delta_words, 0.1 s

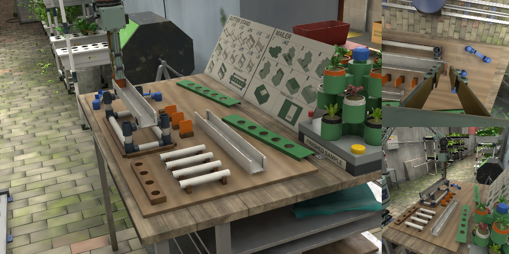R -301 449 1610, 0 100 -1, -35 1 94, 28. Base. Camera 628, -3 39 92, 100 7 0

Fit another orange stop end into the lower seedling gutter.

R up 3 tipaway 0
